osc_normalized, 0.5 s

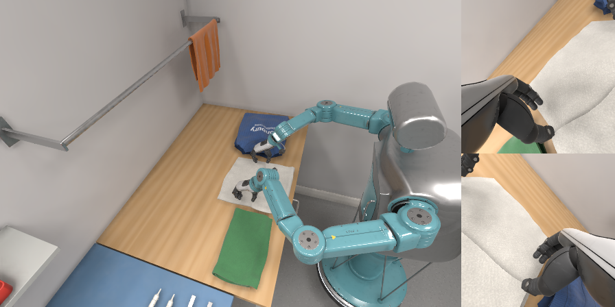R 640 -130 827, -5 -1 -100, 100 8 -5, 44, tips 15 18 125, 21 76 126, 4 76 125. L 651 116 828, -5 0 -100, -99 9 6, 44, tips 15 -17 124, 21 -76 126, 4 -76 125. Base. Camera 458 728 1730, 27 -67 -69, -94 -33 -6

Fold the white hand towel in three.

[0.270, -0.018, 0.033, 0.014, -0.038, -0.001, 0.09, 0.000, 0.000, 0.000, 0.000, 0.000, 0.000, 0.000, 0.000, 0.000, 0.273, -0.015, 0.034, -0.007, -0.043, -0.045, 0.08, 0.000, 0.000, 0.000, 0.000, 0.000, 0.000, 0.000, 0.000, 0.000, 0.000, 0.000, 0.000]
